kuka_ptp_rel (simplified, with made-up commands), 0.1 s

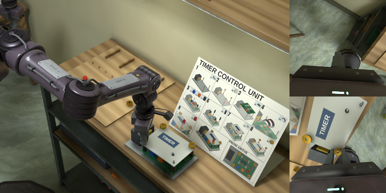R joints 98 111 -117 99 -71 -6 155, 247 -574 87, 0 0 -100, -98 -22 0, 23. L joints 96 38 -114 79 -71 9 131, 553 248 135, 0 0 -100, 0 -100 0, 0. Torso joints 767. Base. Camera -771 -1091 1307, 67 34 -66, 45 -89 0

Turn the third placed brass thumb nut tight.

R: PTP_REL {A1 0.01, A2 -0.05, A3 0.00, A4 -0.23, A5 -0.10, A6 0.26, A7 1.23}
R: GRIP(38.1)
L: GRIP(0.1)
